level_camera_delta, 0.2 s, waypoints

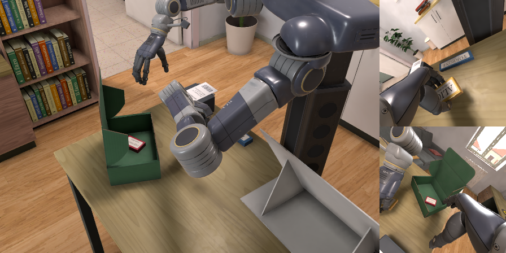R -130 705 1097, 6 99 -14, -65 -7 -75, 96, tips 15 -11 123, 21 104 125, 3 104 125, -12 105 122, -28 103 103. L 23 830 949, 0 100 0, -56 0 -83, 43, tips 16 -15 125, 21 -73 125, 4 -73 126, -13 -73 122, -28 -69 109. Base. Camera 903, -1 65 76, 100 1 0

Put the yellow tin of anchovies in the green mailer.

R500500500t500500500i500499500m500500500r500500500l500500500 L467484487500470500485t500484498i500508498m500505498r500502500l500500500 B500500500
